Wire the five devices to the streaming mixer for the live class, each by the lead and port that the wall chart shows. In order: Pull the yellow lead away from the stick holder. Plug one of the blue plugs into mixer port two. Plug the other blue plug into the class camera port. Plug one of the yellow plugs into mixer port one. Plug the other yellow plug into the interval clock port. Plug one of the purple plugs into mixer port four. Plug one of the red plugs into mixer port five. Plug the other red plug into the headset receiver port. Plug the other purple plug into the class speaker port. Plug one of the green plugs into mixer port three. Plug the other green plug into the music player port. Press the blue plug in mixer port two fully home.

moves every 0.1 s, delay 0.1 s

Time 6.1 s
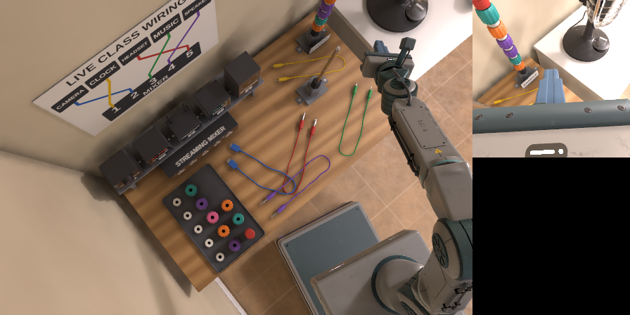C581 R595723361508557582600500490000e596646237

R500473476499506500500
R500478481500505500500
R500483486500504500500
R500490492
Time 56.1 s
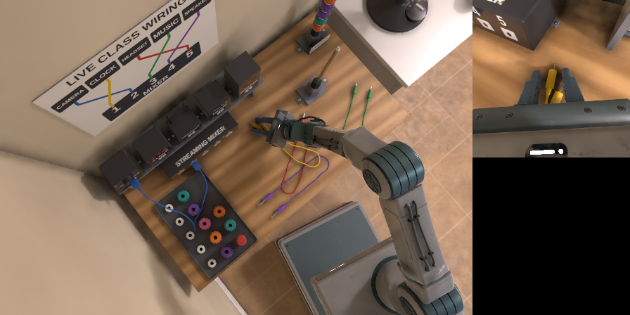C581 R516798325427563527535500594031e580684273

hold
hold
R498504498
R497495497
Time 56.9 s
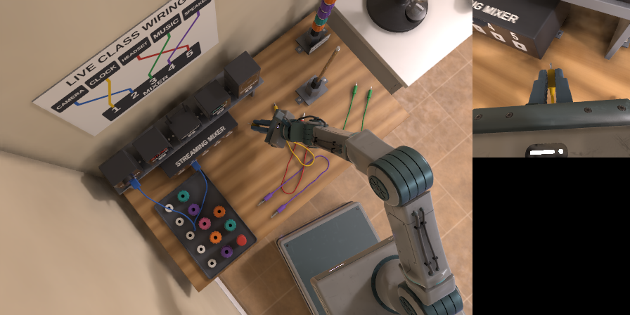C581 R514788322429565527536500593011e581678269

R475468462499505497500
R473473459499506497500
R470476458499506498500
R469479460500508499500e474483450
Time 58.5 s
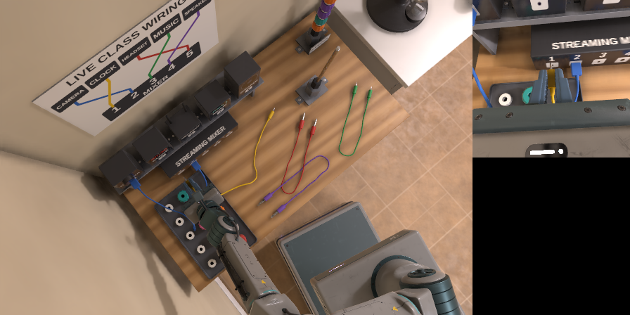C581 R463781274452563561578500562011e536685187

R496537507
R497527506
R498514503
hold
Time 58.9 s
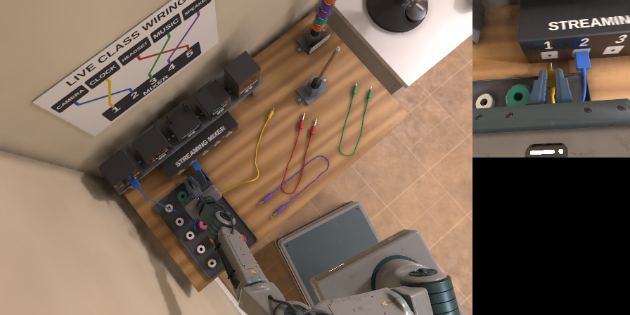C581 R461795277452563561578500562011e530698190

hold
hold
R499500502503500502500
R498499504505500504500
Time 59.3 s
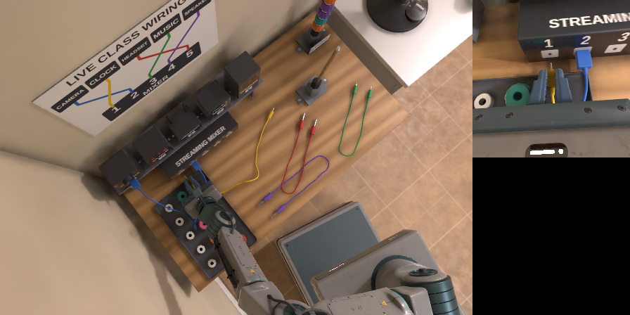C581 R461795277451563561578500562011e530699191

R497499504507500505500
R497497505507500505500
R496499504
R496499505
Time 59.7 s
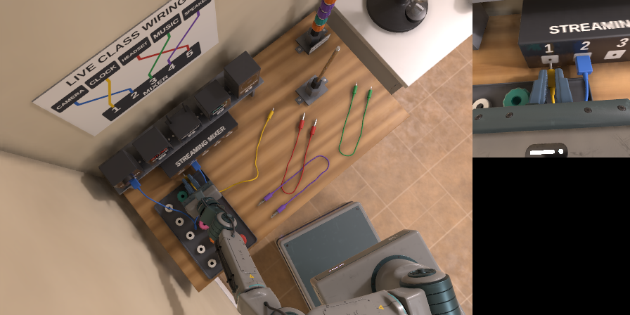C581 R460795279448554566578499562011e528705185

R496499506
R497500505
hold
R498501503
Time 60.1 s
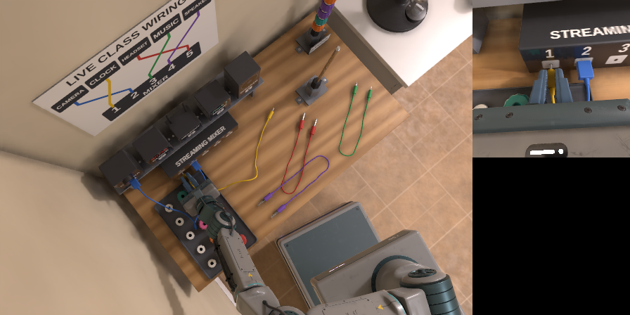C581 R459794280448554566578499562011e528707186

hold
hold
R500501500
R502501498
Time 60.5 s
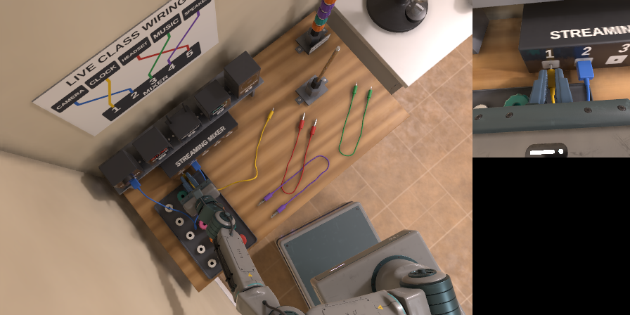C581 R459794280448554566578499562011e528707186

R503500498
hold
R499499502
R496499504
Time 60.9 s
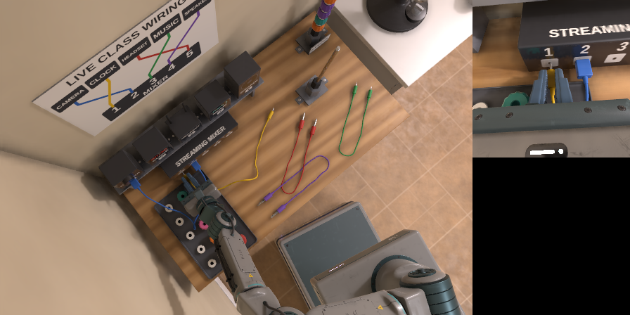C581 R460794280448554566578499562011e528706185

R497499504
hold
R499499503
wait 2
R501499501
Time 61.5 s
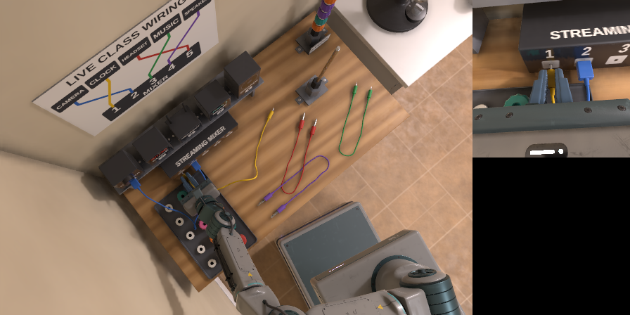C581 R459794280448554566578499562011e528706186

R502500499
R503500498
R502500499
R499500502
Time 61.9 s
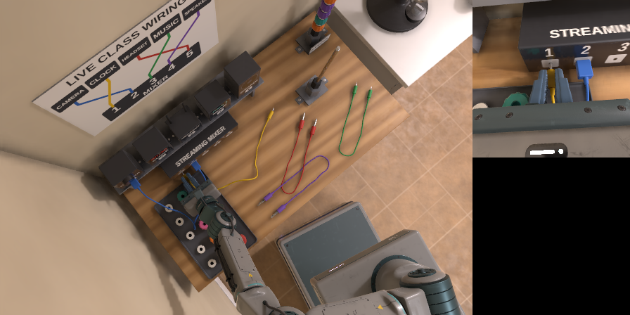C581 R460794280447553566578499562011e528706186

R497500504
R498500504
hold
R499500503
hold
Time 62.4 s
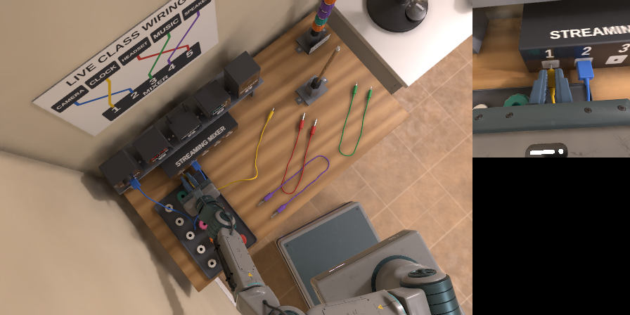C581 R459794280448554566578499563011e528707186

hold
R502500500
R504500497
R507500493
R508500492
R504500493
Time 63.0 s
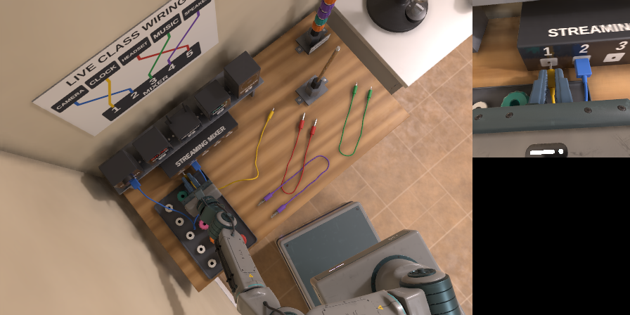C581 R461794279448554566578499562011e528706185

R501500497
hold
hold
R497500502
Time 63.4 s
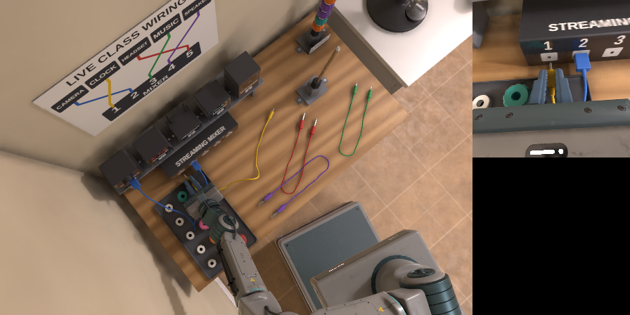C581 R461795278448554566578499562011e528706183

R495500504
R494500506500501500500
R496500505
R496500505
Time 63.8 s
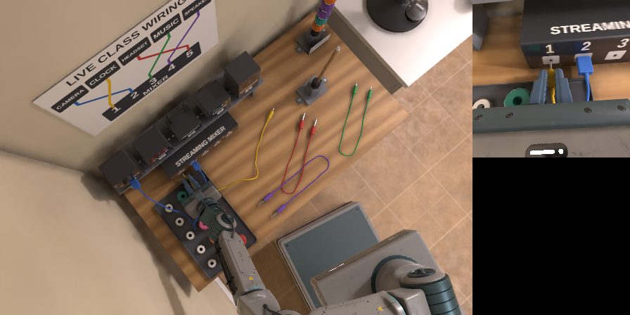C581 R460795279448554566578499562011e528707184

R497500505
R497500504
R498500503
hold
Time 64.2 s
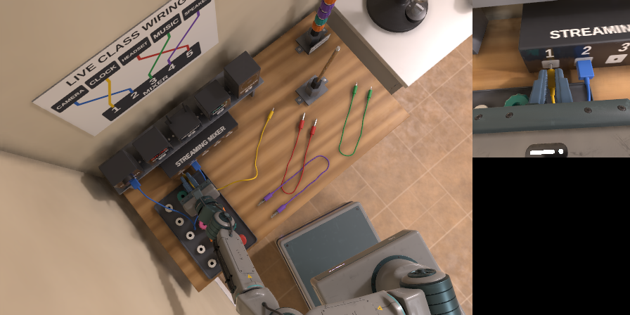C581 R459794280448554567579499562011e527708185

hold
R500500500
R502500498
R502501498
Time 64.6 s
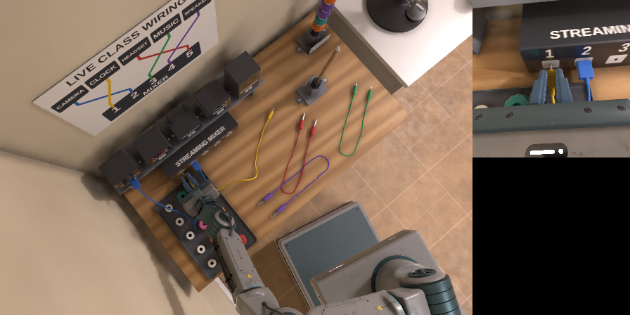C581 R459794280448554567579499562011e528708185

hold
R499501502
R497500504
R496500504
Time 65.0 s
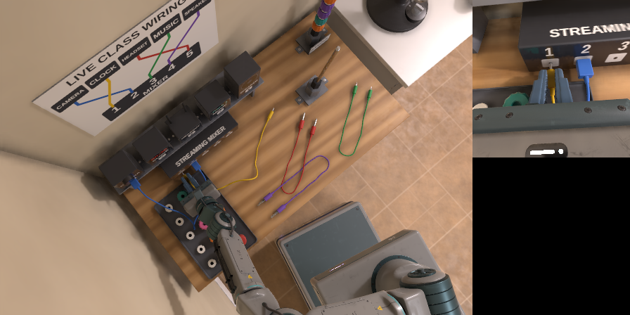C581 R459795280448554567579499562011e528708185

R497501504
hold
hold
R500501500
R502500498
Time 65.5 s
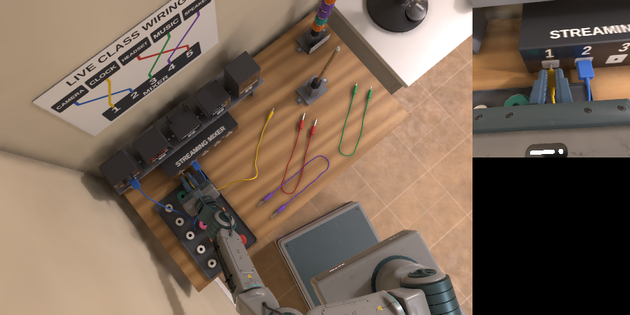C581 R459795280448554567579499562011e527708185

hold
R502499499
R498499502
R496499503
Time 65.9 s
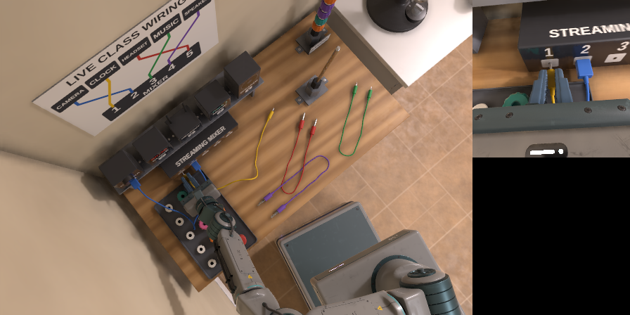C581 R459794280448554567579499562011e528708184

hold
R498499502
R498499502
R498499503
R499499502
R501499499
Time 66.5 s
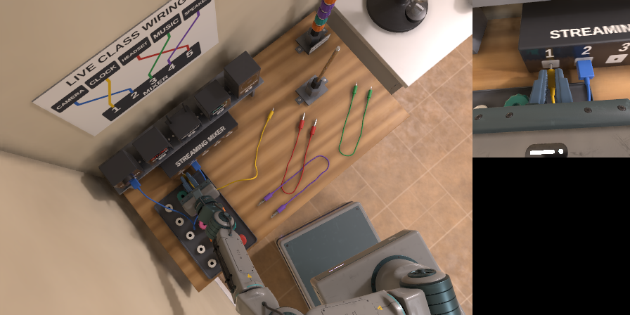C581 R459795280449554567579499562011e527708185

R504499496
R506499493
R507499492
R504500494
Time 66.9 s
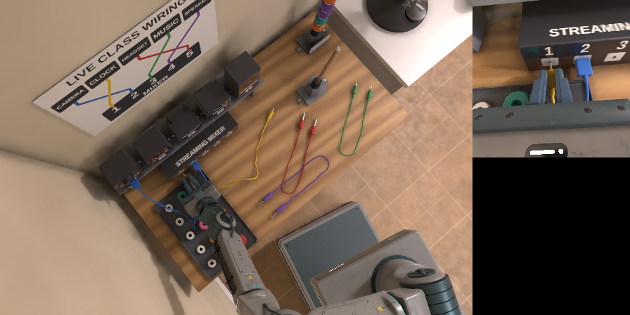C581 R460794279448554567579499562011e528707184

hold
hold
hold
hold
hold
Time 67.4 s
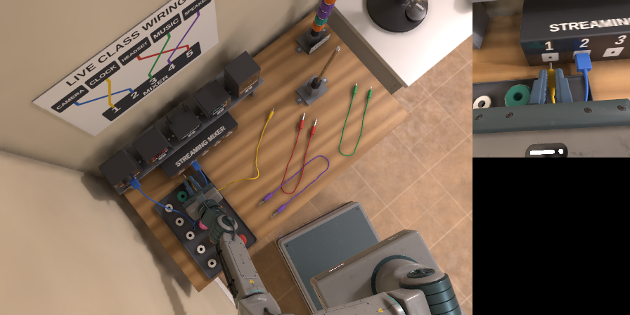C581 R461794277448554567579499562011e528707182

R501500500
R501500501
hold
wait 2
R500500500498500499500
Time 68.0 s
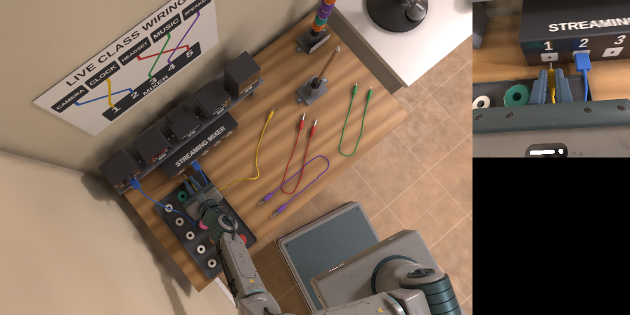C581 R461794278448554567579499562011e528707182

R499500501496500497500
R499499502495499496500
R499499502495499496500
R499499501495499496500
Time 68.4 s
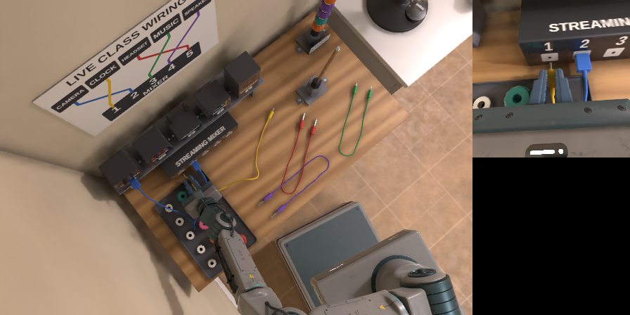C581 R461794278450559564578499562011e529703186

R498499502495500496500
R498499503
R497499504
R496500504
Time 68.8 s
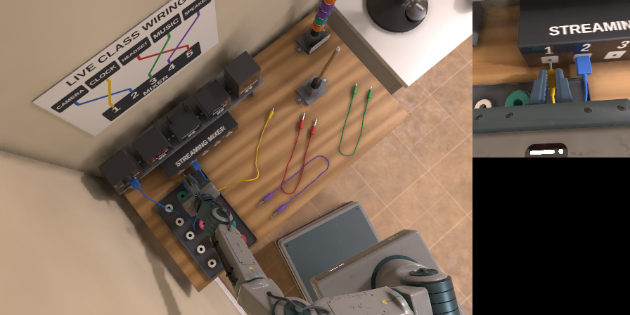C581 R460794279452564560578499562011e530698192

R496500505
hold
R499500502
hold
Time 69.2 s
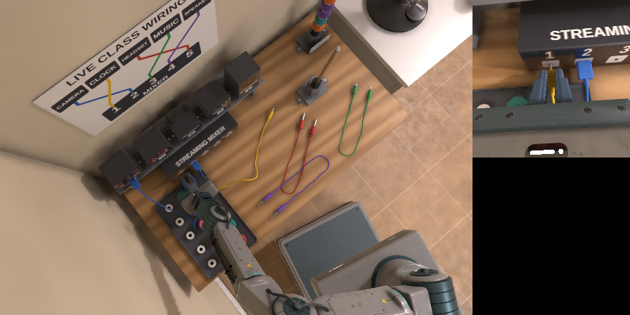C581 R459794280452564560578499563011e529699194

hold
R498500503
R496500505
R495500507
R495500507
R495500507
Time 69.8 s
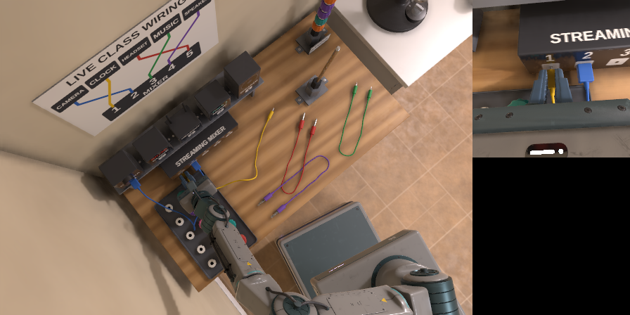C581 R458794281453564560578499562011e529699195

R494500508
R493500508
R493500509
R494500508
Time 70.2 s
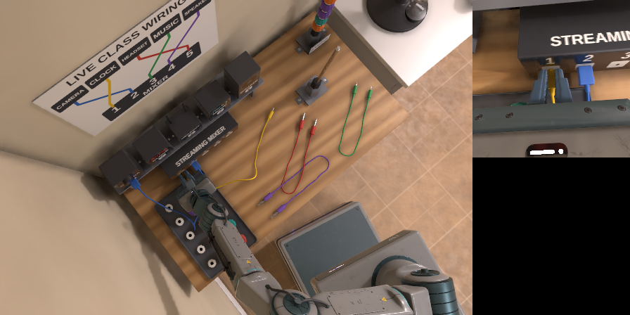C581 R457794282453565560578499562011e529700196

R495500506
R497500504
R499500501
R500500501
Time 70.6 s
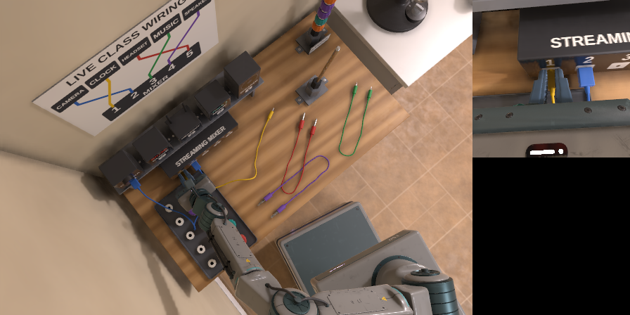C581 R457794282453565560578499562011e529700197

hold
hold
R499500501500500500518
hold
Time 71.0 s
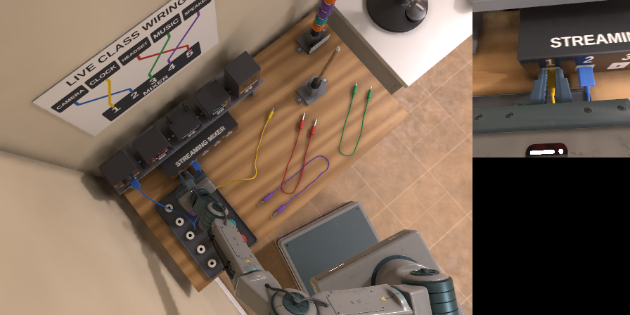C581 R457794282452564560578499563011e529700196

hold
hold
R502498499
R507488493
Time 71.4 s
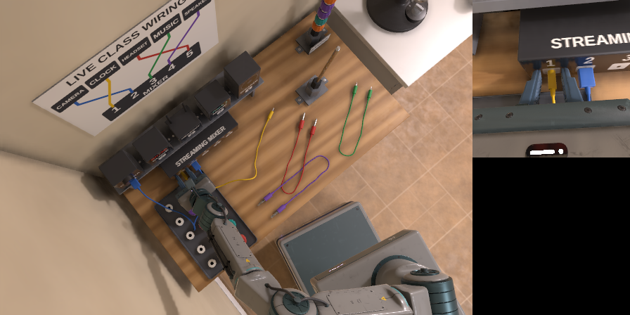C581 R457794282452564560578499563029e529700197

R512474485
R514460482
R513452484
R512447489500501500500
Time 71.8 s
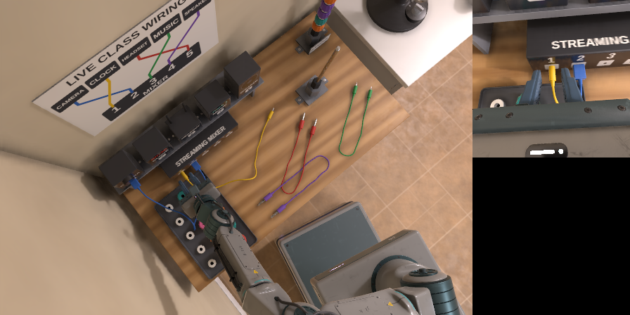C581 R462782277452564560578500563029e533691191

R514448494500502500500
R522460506498507499500
R533476520497513497500
R540493532495517497500e502496503
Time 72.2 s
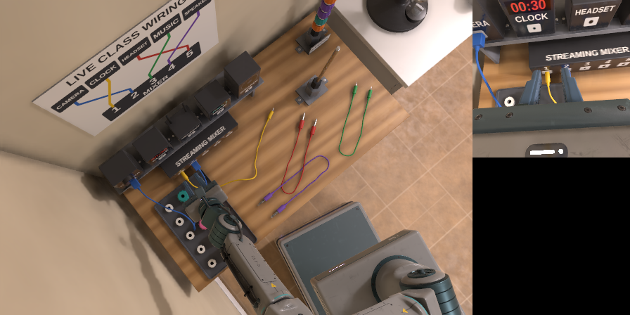C581 R469764276456566562582500558029e542676187

R543504537495519498500e496504507
R545510539496521498500e491510509
R546512538498521498500e489514508
R545513536499521500500e486519506
